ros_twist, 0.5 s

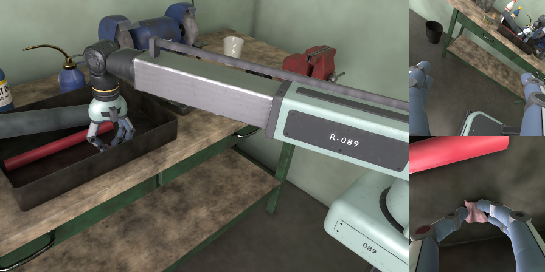R 308 -806 21, 0 -2 -100, -99 17 0, 20, tips 0 -21 146, 12 9 147, -12 24 146. L 614 7 242, 8 -87 -48, -85 -31 42, 126, tips 0 75 145, 12 -74 147, -12 -74 147. Camera 641 -160 581, -58 -56 -59, -73 68 7

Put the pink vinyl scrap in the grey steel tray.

right_twist: {linear: {x: 0.000, y: 0.000, z: 0.000}, angular: {x: 0.00, y: 0.00, z: 0.00}}
right_gripper: {position: 0.016}
right_thumb: {thumb_x: 0.000, thumb_y: 0.003, thumb_z: -0.001}
right_index: {index_x: 0.000, index_y: -0.008, index_z: 0.000}
right_middle: {middle_x: 0.000, middle_y: -0.002, middle_z: 0.000}
left_twist: {linear: {x: 0.000, y: 0.000, z: 0.000}, angular: {x: 0.00, y: 0.00, z: 0.00}}
left_gripper: {position: 0.126}
left_thumb: {thumb_x: 0.000, thumb_y: 0.000, thumb_z: 0.000}
left_index: {index_x: 0.000, index_y: 0.000, index_z: 0.000}
left_middle: {middle_x: 0.000, middle_y: 0.000, middle_z: 0.000}
